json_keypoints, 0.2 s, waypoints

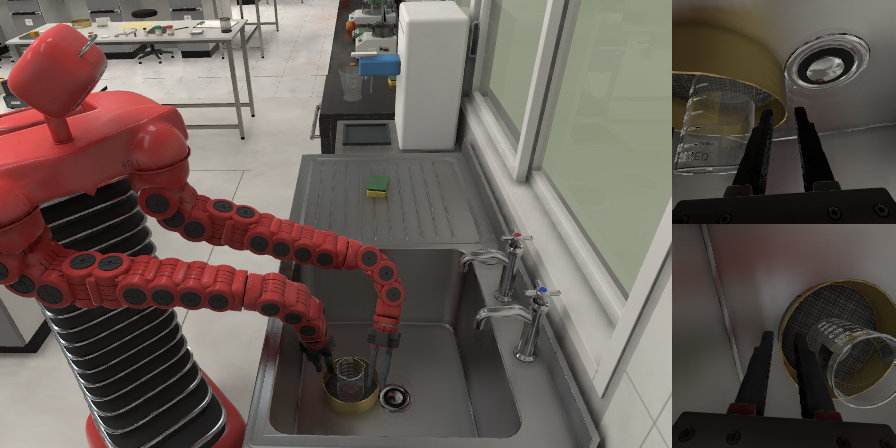R 512 324 679, -3 19 -98, 85 52 7, 22. L 636 394 671, 33 -58 -74, 87 50 0, 22. Camera 1174 -209 1732, -61 55 -57, 68 73 -3
{"right": {"points": [515.9, 301.5, 796.7, 494.6, 313.1, 677.4, 530.1, 334.7, 680.4]}, "left": {"points": [596.2, 463.5, 760.7, 654.5, 404.7, 671.4, 617.9, 383.5, 671.5]}}

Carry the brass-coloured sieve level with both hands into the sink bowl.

{"right": {"points": [515.9, 300.7, 828.1, 494.9, 312.6, 708.7, 530.4, 334.1, 711.8]}, "left": {"points": [595.9, 463.2, 791.6, 654.1, 404.2, 702.3, 617.4, 383.1, 702.4]}}
